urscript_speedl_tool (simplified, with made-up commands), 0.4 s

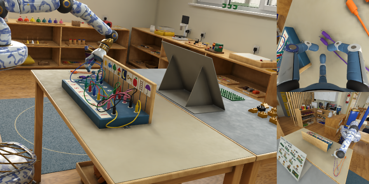R -227 463 1746, -40 80 -45, 54 60 59, 26, tips 0 -21 133, 18 11 133, -18 10 132. Base. Camera 1244, 4 30 95, 99 -12 0

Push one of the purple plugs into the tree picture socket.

speedl(in_tool([-0.003, 0.016, 0.064, 0.01, 0.24, 0.31]), a=5)
rq_move(209)
set_thumb([0.000, 0.000, 0.000])
set_index([0.000, 0.000, 0.000])
set_middle([0.000, 0.000, 0.000])
set_base([0.000, 0.000, 0.000])
